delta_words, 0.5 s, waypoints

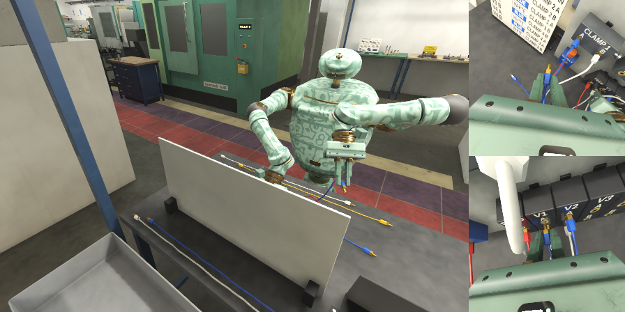R 82 592 581, -38 77 -52, -80 1 60, 15. L 325 432 554, -10 77 -63, -99 0 16, 15. Base. Camera 701, -1 52 86, 100 1 0

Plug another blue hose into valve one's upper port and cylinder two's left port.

R left 8 near 11 tipaway 0 close 15 L right 0 close 7
